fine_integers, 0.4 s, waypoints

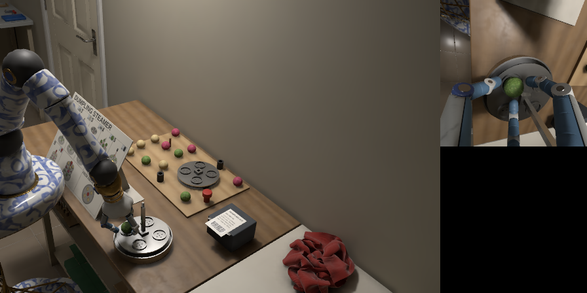R 284 -340 927, 27 5 -96, 91 -34 24, 49, tips 0 -32 146, 28 16 146, -28 16 147. Base. Camera -181 -1222 1861, 58 62 -53, 77 -64 9
28373,-34036,92681,24487,17267,3815,4885,0,-3241,14624,2787,1591,14619,-2841,1636,14701,0,0,0

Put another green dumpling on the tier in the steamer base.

30240,-33531,107318,24621,17208,3822,4928,0,-3255,14622,2828,1627,14611,-2862,1662,14696,-2,-3,0
